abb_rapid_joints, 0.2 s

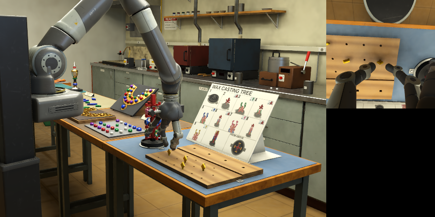R joints 12 38 -16 118 17 31 -132, 482 -195 51, 1 2 -100, 21 98 2, 26, tips 0 -26 176, 30 124 157, 0 23 178, -30 122 159. Torso joints 832. Base. Camera -616 -1223 480, 71 68 -19, 70 -72 1
MoveAbsJ [11.6,38.3,-16.0,118.1,16.6,31.3,-132.3], vmax, fine, tool0;
g_MoveTo 26.2;
Set_thumb [0.0,-26.0,175.6];
Set_index [30.3,124.3,157.2];
Set_middle [0.0,23.5,177.8];
Set_ring [-30.3,122.3,159.2];
Set_torso [831.9];
Set_base [0.0,0.0,0.0];

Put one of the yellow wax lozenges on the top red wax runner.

MoveAbsJ [12.8,40.1,-14.7,118.0,17.8,29.2,-132.5], vmax, fine, tool0;
Set_thumb [0.0,-25.7,175.5];
Set_index [30.3,124.3,157.0];
Set_middle [0.0,22.8,177.9];
Set_ring [-30.3,125.6,155.9];
